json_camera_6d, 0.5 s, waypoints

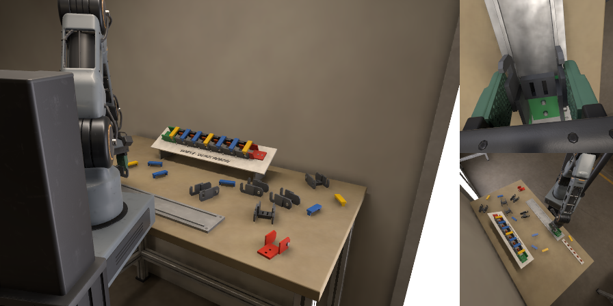R -370 54 1070, 11 98 16, -49 19 -85, 55. Base. Camera 489, 3 -95 -33
{"arm": {"position": [-0.370, 0.054, 1.070], "rotation": [0.863, -0.019, -0.505, -0.493, 0.195, -0.848], "gripper": 0.055}, "base": [0.000, 0.000, 0.000]}

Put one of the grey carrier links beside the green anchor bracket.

{"arm": {"position": [-0.370, 0.058, 1.071], "rotation": [0.863, -0.011, -0.504, -0.494, 0.185, -0.850], "gripper": 0.045}, "base": [0.000, 0.000, 0.000]}
